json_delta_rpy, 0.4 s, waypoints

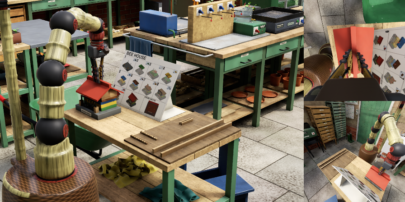R 515 368 180, 0 0 -100, 100 3 0, 15. Base. Camera -760 -1545 952, 60 71 -37, 76 -65 -1

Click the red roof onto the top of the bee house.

{"arm": {"position": {"x": -1.0, "y": 0.2, "z": -0.8}, "rotation": {"roll": -0.1, "pitch": 0.0, "yaw": 0.0}, "grip": 0.22}}
